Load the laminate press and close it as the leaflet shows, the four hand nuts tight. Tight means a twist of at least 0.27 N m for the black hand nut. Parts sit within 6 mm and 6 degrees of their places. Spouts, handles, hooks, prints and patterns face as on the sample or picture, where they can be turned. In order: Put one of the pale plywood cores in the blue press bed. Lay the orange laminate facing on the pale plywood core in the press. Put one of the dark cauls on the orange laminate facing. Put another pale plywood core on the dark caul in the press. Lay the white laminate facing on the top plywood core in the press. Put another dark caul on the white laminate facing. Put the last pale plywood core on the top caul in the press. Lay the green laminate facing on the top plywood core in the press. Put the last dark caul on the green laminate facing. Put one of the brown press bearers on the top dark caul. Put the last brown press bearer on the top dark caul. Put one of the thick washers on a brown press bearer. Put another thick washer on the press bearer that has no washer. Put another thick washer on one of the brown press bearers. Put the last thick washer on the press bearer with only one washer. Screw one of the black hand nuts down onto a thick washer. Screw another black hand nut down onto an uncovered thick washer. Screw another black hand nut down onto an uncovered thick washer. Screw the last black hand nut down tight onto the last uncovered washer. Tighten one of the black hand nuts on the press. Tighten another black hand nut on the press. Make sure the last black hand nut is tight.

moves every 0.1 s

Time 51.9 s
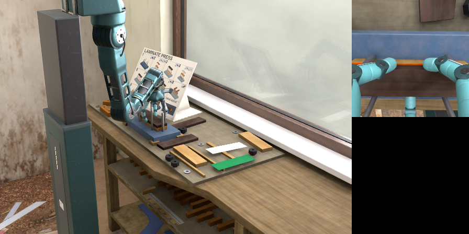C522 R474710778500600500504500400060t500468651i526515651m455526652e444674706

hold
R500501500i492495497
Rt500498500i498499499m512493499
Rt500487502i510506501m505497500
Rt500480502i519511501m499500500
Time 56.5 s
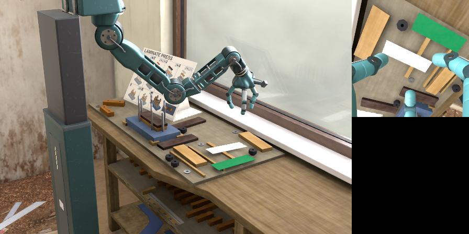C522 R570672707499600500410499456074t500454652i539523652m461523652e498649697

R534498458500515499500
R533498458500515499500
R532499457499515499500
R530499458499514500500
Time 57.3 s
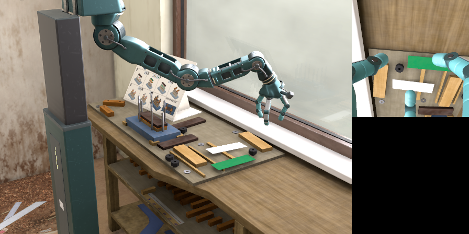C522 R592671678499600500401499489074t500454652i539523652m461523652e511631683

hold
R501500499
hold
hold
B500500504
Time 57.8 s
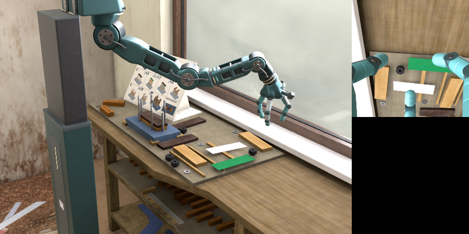C522 R593672677500600500401500490074t500454652i539523652m461523652e512630683

B500500517
B500500535
R499500503 B500500551
B500500562
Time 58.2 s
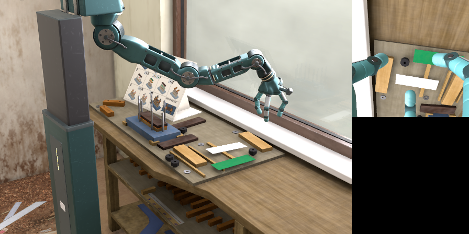C522 R592672692500600500402500481074t500454652i539523652m461523652e511630691

B500500566
R500499501 B500500565
B500500558
B500500547
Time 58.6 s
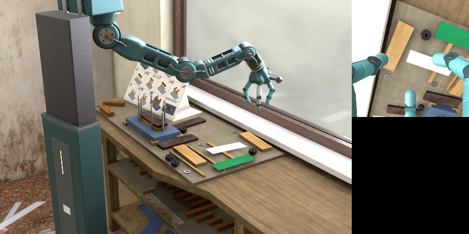C522 R587671725500600500407500463074t500454652i539523652m461523652e507630709

R500500498 B500500531
B500500513
R501500497
hold
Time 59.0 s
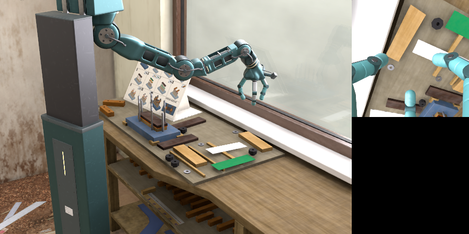C522 R584671734500600500409500458074t500454652i539523652m461523652e506630713

hold
hold
hold
R499499503
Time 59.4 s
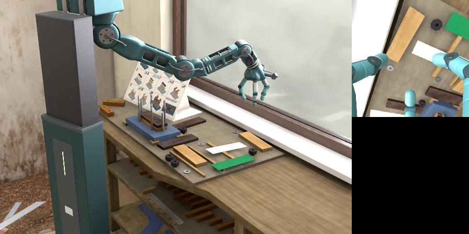C522 R584671734500600500409500458074t500454652i539523652m461523652e506630713

R499499504
R499499503
hold
hold
hold
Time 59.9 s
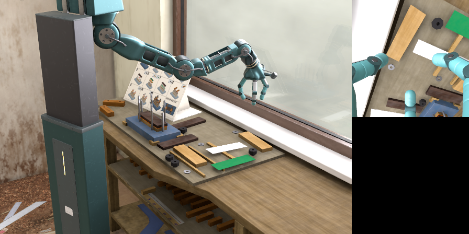C522 R584671735500600500409500458074t500454652i539523652m461523652e506630714

R500503500e500503500
R500509500e500509500
R500516500e500516500
R500521500e500520500
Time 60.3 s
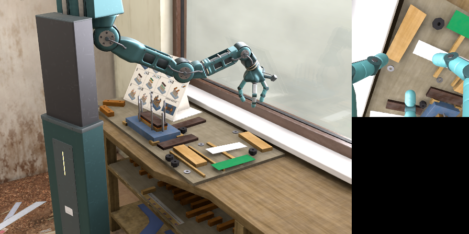C522 R584675735500600500409500458074t500454652i539523652m461523652e506633714

R500526500e499522500
R500524500e499521500
R500521500e500520500
R500519500e500520500
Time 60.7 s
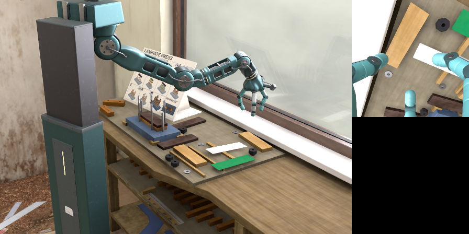C522 R584685735500600500409500458074t500454652i539523652m461523652e505642714

R500520500e500521500
R500521500e500522500
R500522500e500522500
R500521500e500521500
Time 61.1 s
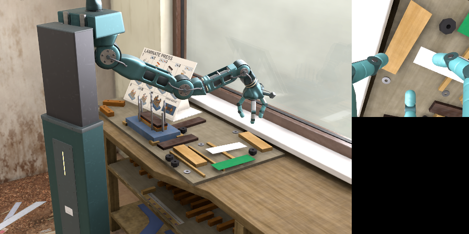C522 R584694735500600500409500458074t500454652i539523652m461523652e505652714

R500520500e500521500
R500520500e500521500
R500521500e500521500
R500521500e500521500
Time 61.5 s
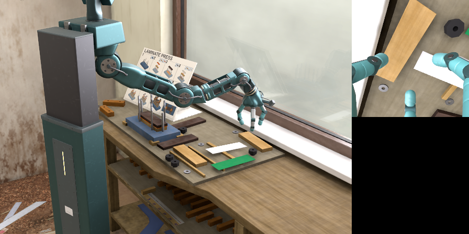C522 R584703735500600500409500458074t500454652i539523652m461523652e506660714

R500521500e500521500
R500518500e500521500
R500513500e501518500
R500506500
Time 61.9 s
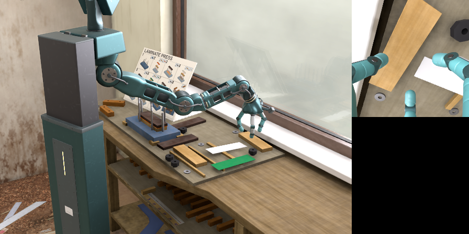C522 R584711735500600500409500458074t500454652i539523652m461523652e506669714

hold
hold
hold
hold
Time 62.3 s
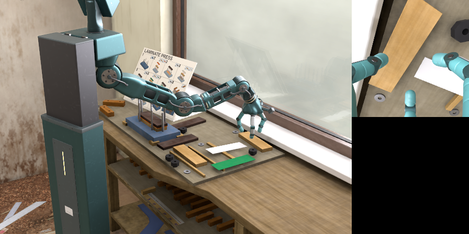C522 R584711735500600500409500458074t500454652i539523652m461523652e506670714

R502507502
R505513503
R506515503
R506515503
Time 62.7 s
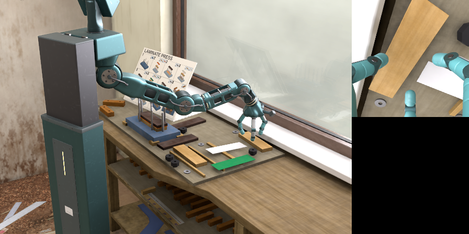C522 R586715736500600500409500458074t500454652i539523652m461523652e506668714

R503512502
R501508501
R500506500
R500504500
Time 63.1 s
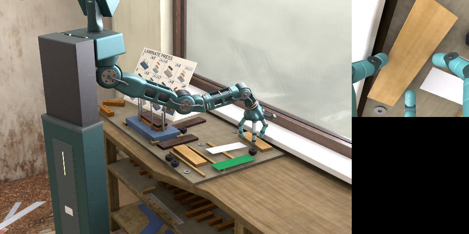C522 R587719736500600500409500458074t500454652i539523652m461523652e507668714

R500502500
R500501500
Rt500503500i498499500m502499500
Rt500501500i496497500m504498500
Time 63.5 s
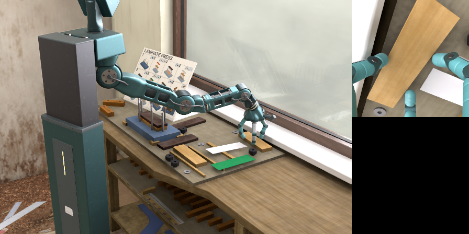C522 R587720736500600500409500458073t500455652i539522653m461522652e507668714

Rt500499500
Rt500499500i496497500m504498500
Ri496497500m504498500
Rt500501500i499499500m501500500
Rt500505499i495497498m504497499
Rt500507499i494496498m506497499
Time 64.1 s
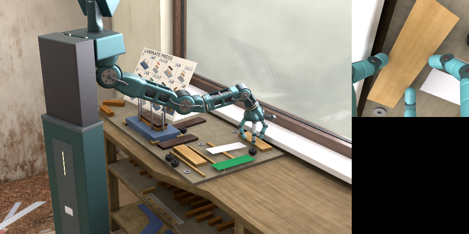C522 R587720736500600500409500458066t500455652i534520652m466520652e507668714

Rt500507499i493496498m507496499
R497500499t500506500i494496499m506496499
R494501498
R493501497t500505499
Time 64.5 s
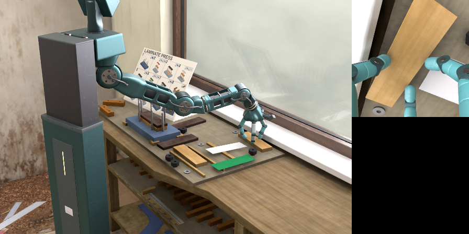C522 R586720736500600500409500458056t500458652i529517651m471517651e506670714

R494501496
R496501497
Rt500505499
R500499500t500501500i502501500m498501500
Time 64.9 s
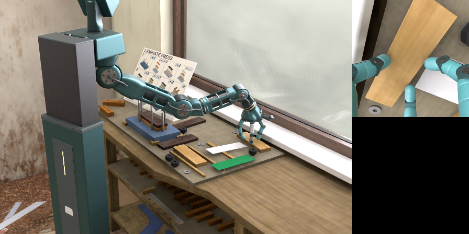C522 R584720735500600500409500458055t500458652i529516651m471517651e504672713

R500497500t500495500i510506501m490506501
R500494500t500490500i516509501m484509501
R500491500t500490500i515509501
R500493500m491505500
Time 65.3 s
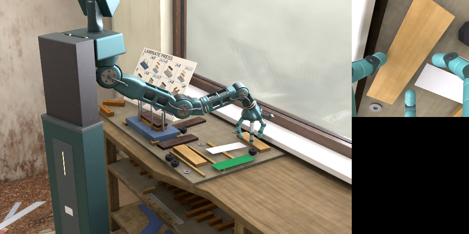C522 R584718735500600500409500458080t500450652i541524652m459524652e505672713

hold
hold
hold
R500501501t500497500i502501500m498501500
R500503501m497501500
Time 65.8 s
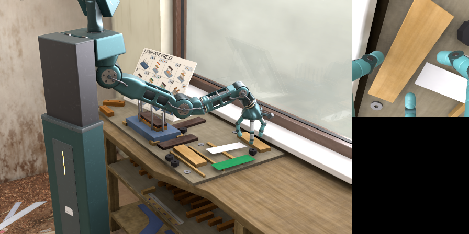C522 R584717735500600500409500458089t500447652i546526652m455526652e505672713

R500507500
R500511500
R500513500
R500512500
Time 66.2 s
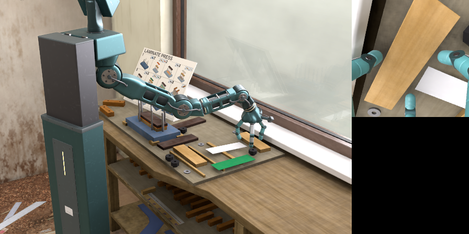C522 R584722735500600500409500458092t500446652i547527652m453527652e504672713

R500507500
hold
hold
Rt500506500i495497500m505497500
Rt500512500i490494500m510494500
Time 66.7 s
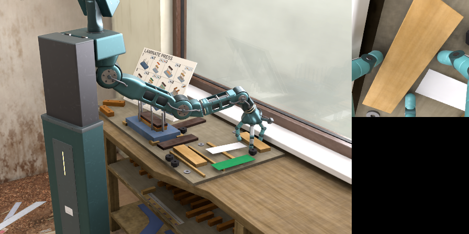C522 R584723735500600500409500458088t500448652i545526652m455526652e504673713

Rt500512500i490494500m511494500
Rt500498500i490494500m510494500
R500500500i501501500m510494500
Rt500501500i499500500m503498500
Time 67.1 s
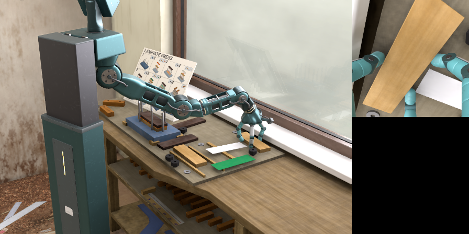C522 R584723735500600500409500458073t500449652i538522653m465520653e504673713

Rt500510499i496498499m501499499
Rt500516498i489494497m503497498
Rt500516497i486492496m509494497
Ri487492497m510493498
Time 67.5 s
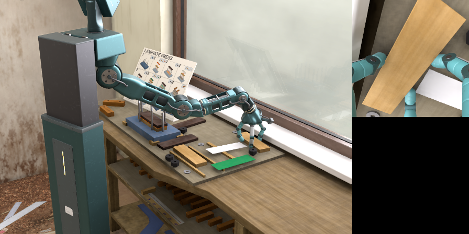C522 R584723735500600500409500458069t500452652i536521652m465520652e504673713

Rt500513498i489493498m509493498
Ri490493498m508494498
Ri491493498m507494498
Ri492493498m507493498
Ri492493498m507493498
R500498500i493492498m506492498
R500495500i493492498m506492498e500496499
R500489500i493492498m506492498e500490499
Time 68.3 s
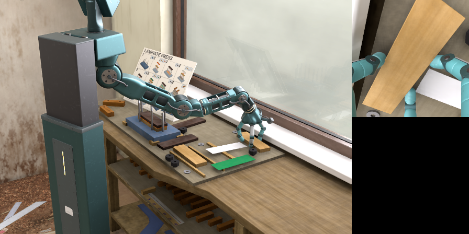C522 R584722735500600500409500458068t500452652i534520652m466520652e504672713

R500483500i493491498m506491498e500483499
R500478500i494491498m505491498e500480499
R500473500i494491498m505491498e500479500
R500475500i494491498m505491498e500480500
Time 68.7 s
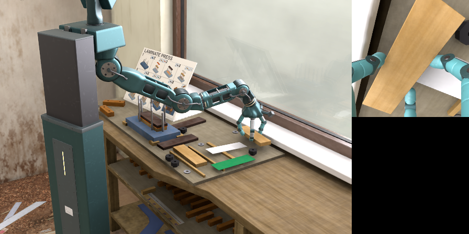C522 R584713735500600500409500458068t500452652i535520652m466520652e504664713

R500479500i494491498m505491498e500481499
R499482500500499500500i494491498m504491498e500482499
R500480500i495490498m504491498e500481499
R500480500i495490498m504490498e500481500
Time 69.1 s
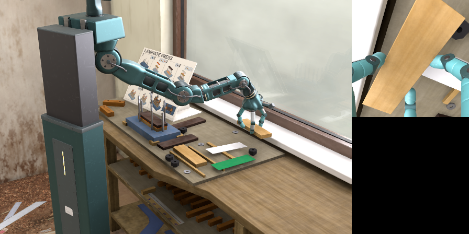C522 R584705735500600500410500457068t500452652i535520652m466520652e504656713

R500481500i495490498m503490498e500481500
R499482500i495490498m503490498e499481500
R500480500i496490498m503490498e499479500
R500478500i496490498m503490498e500479500
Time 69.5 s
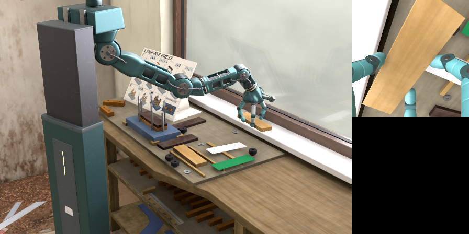C522 R584696735500600500410500457068t500452652i535520652m466520652e504648713

R500479500i496490499m503490499e500480500
R500481500i496490499m503490499e500481500
R500481500i496490499m503490499e500481500
R500481500i495490498m503490498e500481500
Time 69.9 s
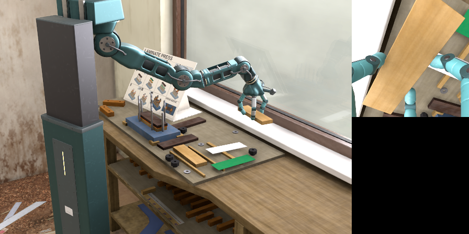C522 R584688735500600500410500457069t500452652i535520652m466520652e504639713

R500480500i495490498m503490498e500481500
R499480500i495490498m503490498e500481500
R499479500i495490498m503490499e499480500
R500479500i495490498m503490499e500479500
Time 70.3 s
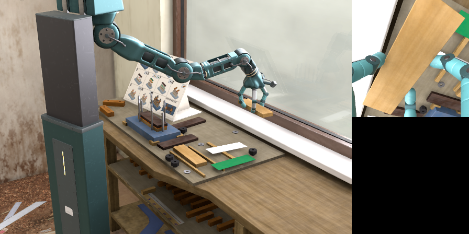C522 R584680735500600500410500457068t500452652i535520652m466520652e504631713

R500481500i495490498m503490499e500480500
R500485500i495490498m503490498e499481500
R500490500i495490498m503490498e499486500
Ri495490498m503490498e499494500
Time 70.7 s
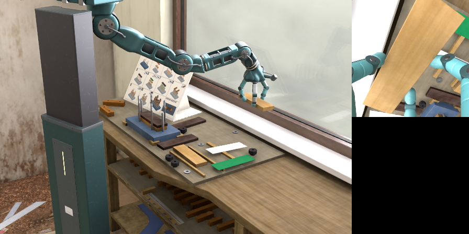C522 R584673735500600500410500457068t500452652i535520652m466520652e504623713

Ri495490498m503490498
Ri495490498m503490499
Ri495490498m503490499
Ri495490498m503490499
